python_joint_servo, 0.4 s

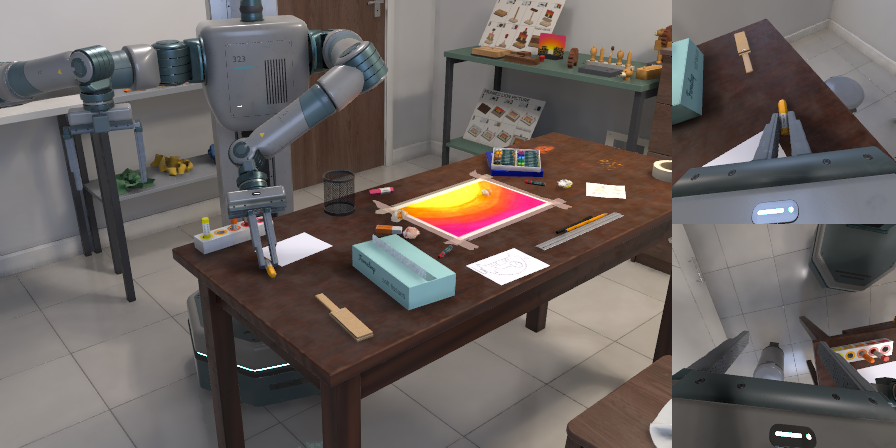R joints 90 72 -76 118 97 -103 47, 484 -424 168, 0 0 -100, 0 100 0, 128. L joints 96 -5 -121 89 48 -69 -67, 709 -121 19, 71 0 -71, -1 -100 0, 16. Torso joints 580. Base. Camera 1997 -348 686, -87 26 -41, 29 96 -2
right.servo_j([1.567, 1.259, -1.319, 2.062, 1.686, -1.790, 0.815])
right.gripper.move(0.128)
left.servo_j([1.684, -0.095, -2.115, 1.557, 0.844, -1.197, -1.162])
left.gripper.move(0.016)
torso.move(0.580)
base.move(0.000, 0.000, 0.000)

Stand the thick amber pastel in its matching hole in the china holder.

left.servo_j([1.732, -0.088, -1.990, 1.438, 1.209, -1.205, -1.400])
left.gripper.move(0.009)
